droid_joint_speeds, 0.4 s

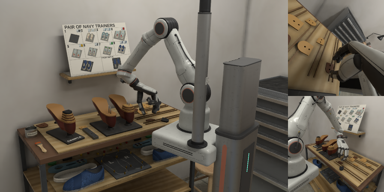R joints 2 27 110 -58 89 101, 468 -130 71, -22 7 -97, -44 -90 4, 45, tips 21 33 177, 34 100 178, 9 99 178, -14 57 94, -31 56 84. Torso joints 530. Base. Camera -719 1252 717, 64 -72 -29, -75 -67 0

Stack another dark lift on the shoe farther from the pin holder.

[-0.01, 0.00, 0.04, -0.01, -0.09, -0.05, 0.66, 0.000, 0.000, 0.000, 0.000, 0.000, 0.000, 0.000, 0.000, 0.000, 0.000, 0.000, 0.000, 0.000, 0.000, 0.000, 0.000, 0.000, 0.000, 0.000]
